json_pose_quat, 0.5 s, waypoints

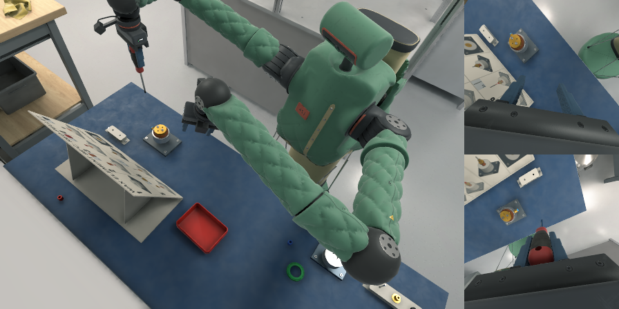R 590 -474 270, 0 1 -100, -4 -100 -1, 32. L 592 -164 204, -1 -33 -94, -71 66 -23, 65. Base. Camera 936 282 900, -43 -36 -82, -73 68 8
{"right": {"position": [0.590, -0.474, 0.270], "rotation": [0.004, -1.000, 0.020, 0.000], "gripper": 0.032}, "left": {"position": [0.592, -0.164, 0.204], "rotation": [0.067, 0.381, -0.909, 0.153], "gripper": 0.065}, "base": [0.000, 0.000, 0.000]}

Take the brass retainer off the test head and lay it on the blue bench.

{"right": {"position": [0.558, -0.575, 0.274], "rotation": [0.000, -1.000, 0.020, 0.001], "gripper": 0.000}, "left": {"position": [0.616, -0.272, 0.167], "rotation": [0.015, 0.180, -0.982, 0.057]}}
